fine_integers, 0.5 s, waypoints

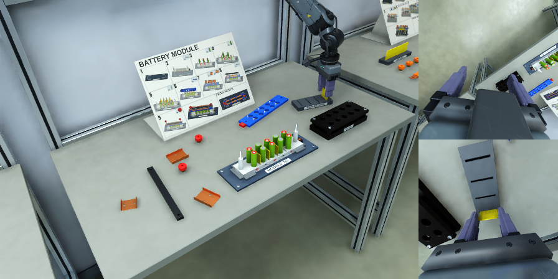R -78 -312 51, -1 0 -100, -83 -55 0, 44. L 318 -39 348, 0 0 -100, 0 -100 0, 94. Base. Camera 1215 -317 747, -75 -30 -59, -31 95 -8
-7766,-31203,5068,27695,-14819,-91,4359,31843,-3925,34828,-31413,-11,4,9400,0,0,0

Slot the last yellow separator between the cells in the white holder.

-7844,-31203,5960,27686,-14811,-98,3287,31845,-3931,34832,-31413,-11,4,9400,4,-4,0
